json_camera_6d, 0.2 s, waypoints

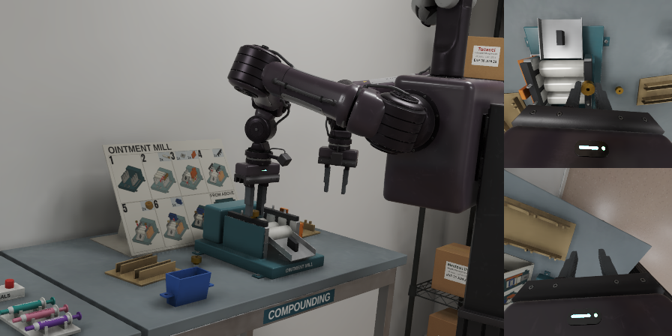R 245 62 2107, -8 98 17, 97 12 -23, 40. L 6 106 1789, -8 98 17, -76 5 -65, 25. Base. Camera 549, 8 -98 -17
{"right": {"position": [0.245, 0.062, 2.107], "rotation": [0.243, -0.144, 0.959, 0.967, 0.119, -0.227], "gripper": 0.040}, "left": {"position": [0.006, 0.106, 1.789], "rotation": [0.643, 0.178, -0.745, -0.762, 0.053, -0.646], "gripper": 0.025}, "base": [0.000, 0.000, 0.000]}

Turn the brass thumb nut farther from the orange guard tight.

{"right": {"position": [0.245, 0.062, 2.107], "rotation": [0.243, -0.144, 0.959, 0.967, 0.118, -0.227], "gripper": 0.040}, "left": {"position": [0.006, 0.107, 1.790], "rotation": [0.516, 0.182, -0.837, -0.853, 0.024, -0.521], "gripper": 0.017}, "base": [0.000, 0.000, 0.000]}
